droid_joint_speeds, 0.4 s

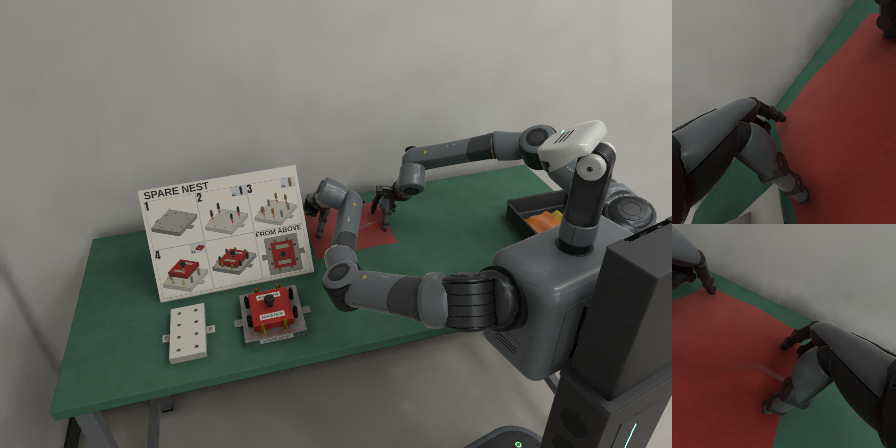R joints 101 30 -105 61 -96 47 -96, 704 32 834, 6 25 -97, 96 -29 -2, 56, tips 17 -3 124, 28 95 125, 6 44 75, -13 40 67. L joints 59 41 -51 71 39 -56 23, 788 217 840, 19 22 -96, -95 28 -12, 74, tips 17 16 121, 29 -105 124, 6 -44 75, -13 -40 67. Torso joints 520. Base. Camera -461 745 1778, 74 -35 -58, -47 -88 -6

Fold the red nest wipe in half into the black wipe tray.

[0.00, 0.00, 0.00, 0.00, 0.00, 0.00, 0.00, 0.41, 0.000, 0.000, 0.000, 0.000, 0.000, 0.000, 0.000, 0.000, 0.000, 0.000, 0.000, 0.000, 0.05, -0.05, -0.01, -0.10, 0.02, 0.02, -0.03, 0.27, 0.000, -0.006, 0.000, 0.000, 0.000, 0.000, 0.000, 0.000, 0.000, 0.000, 0.000, 0.000, 0.000, 0.000, 0.000, 0.000]
